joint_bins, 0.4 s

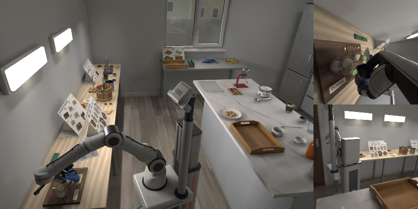R joints 2 38 81 -78 104 43, 590 -184 143, -58 -14 -81, 24 -97 0, 63, tips 22 25 177, 30 109 178, 6 110 178, -18 103 173, -39 119 155. Torso joints 472. Base. Camera 449 968 1242, -33 -82 -47, -93 37 1

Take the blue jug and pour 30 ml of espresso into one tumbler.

126 146 105 110 156 100 89 128 128 128 128 128 128 128 128 128 128 128 128 128 128 128 128 128 128 128
